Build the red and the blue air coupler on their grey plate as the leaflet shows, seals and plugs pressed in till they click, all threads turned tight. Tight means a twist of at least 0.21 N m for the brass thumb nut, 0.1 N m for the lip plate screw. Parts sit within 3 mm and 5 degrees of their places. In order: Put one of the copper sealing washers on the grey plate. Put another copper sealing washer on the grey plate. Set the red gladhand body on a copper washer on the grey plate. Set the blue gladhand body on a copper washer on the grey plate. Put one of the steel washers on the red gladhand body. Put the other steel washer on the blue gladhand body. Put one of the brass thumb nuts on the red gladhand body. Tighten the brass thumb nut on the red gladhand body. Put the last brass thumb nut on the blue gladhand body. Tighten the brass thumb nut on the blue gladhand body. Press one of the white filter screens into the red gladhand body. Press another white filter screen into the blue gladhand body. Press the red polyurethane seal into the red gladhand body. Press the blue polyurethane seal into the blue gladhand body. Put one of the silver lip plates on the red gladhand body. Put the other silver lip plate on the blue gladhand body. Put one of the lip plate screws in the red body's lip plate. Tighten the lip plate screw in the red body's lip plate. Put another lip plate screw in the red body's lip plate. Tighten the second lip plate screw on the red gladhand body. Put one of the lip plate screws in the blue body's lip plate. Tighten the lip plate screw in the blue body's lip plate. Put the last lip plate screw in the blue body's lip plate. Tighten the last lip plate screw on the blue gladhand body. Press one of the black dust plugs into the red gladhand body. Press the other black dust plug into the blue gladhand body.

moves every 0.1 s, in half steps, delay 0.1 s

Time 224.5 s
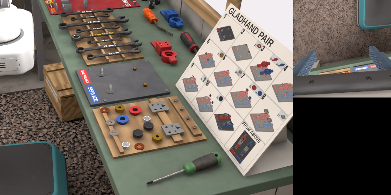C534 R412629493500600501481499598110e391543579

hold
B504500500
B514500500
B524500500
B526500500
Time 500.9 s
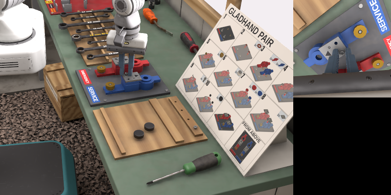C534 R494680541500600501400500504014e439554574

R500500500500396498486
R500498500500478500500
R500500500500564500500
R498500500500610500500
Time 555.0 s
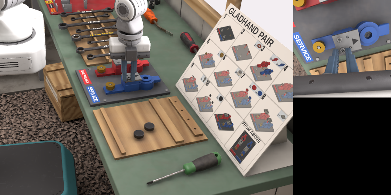C534 R497680534500600500594500534013e441557571

R505500505500376500500
R503500505500376500500
R501500506500392500486
R500500502500476500500
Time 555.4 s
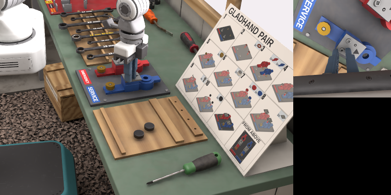C534 R498680535500600500543500590013e441557571

R497500497500566500500
R497500495500614500500
R495500495500624500500
R493500495500624500500
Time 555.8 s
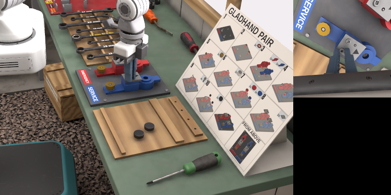C534 R497680535500600500571500570009e441557571

R493500495500624500500
R491500498502624500500
R491500498500624500500
R492500500500626500500
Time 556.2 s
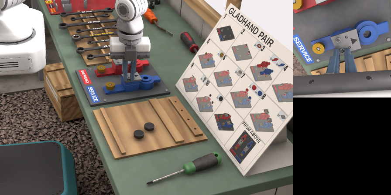C534 R496680534500600500600500499009e441556571

R492500502500608500510
R496500499500524500505
R499498496500434500500
R505498497500386500500
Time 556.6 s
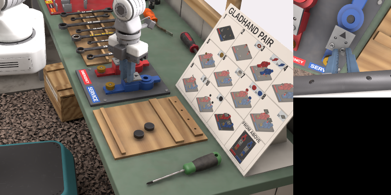C534 R495680534500600500585500448014e440556571

R508500498498376500500
R508500500498376500500
R507500503500376500500
R505500505500376500500
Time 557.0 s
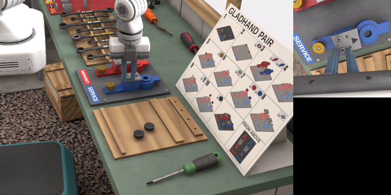C534 R497680534500600500598500522014e441556571

R505500505498374500500
R503500505498374500500
R503500505500392500486
R500500502500476500500
